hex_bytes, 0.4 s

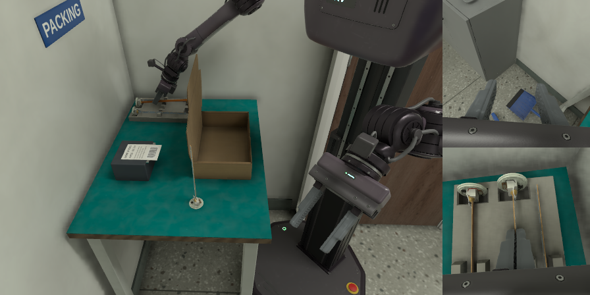R -287 640 1096, -54 84 3, 6 0 100, 1. L 142 406 277, -60 64 -48, -63 0 78, 50. Base. Camera 685, -1 64 77, 100 1 0

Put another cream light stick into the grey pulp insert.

7D97FC84B7F37FA815DFD8008008008008008008B2800800800
